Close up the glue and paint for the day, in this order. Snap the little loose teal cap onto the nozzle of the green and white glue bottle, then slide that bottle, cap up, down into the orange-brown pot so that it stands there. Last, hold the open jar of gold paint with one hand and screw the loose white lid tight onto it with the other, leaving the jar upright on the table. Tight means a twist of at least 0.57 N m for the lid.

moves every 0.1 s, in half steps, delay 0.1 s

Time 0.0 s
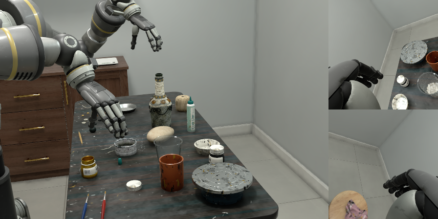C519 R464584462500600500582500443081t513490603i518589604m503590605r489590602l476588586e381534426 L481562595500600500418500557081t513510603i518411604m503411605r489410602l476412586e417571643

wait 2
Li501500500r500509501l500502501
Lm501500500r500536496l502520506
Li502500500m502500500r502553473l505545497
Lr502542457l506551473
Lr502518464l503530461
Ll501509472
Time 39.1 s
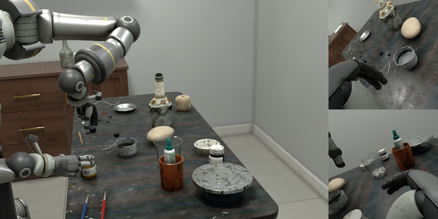C519 R427637532512542590599500486080t512493604i520586605m505586605r492534555l482533550e335609451 L436617553500600500488500401057t513495604i520426605m505426605r492466555l482467550e467545591

done
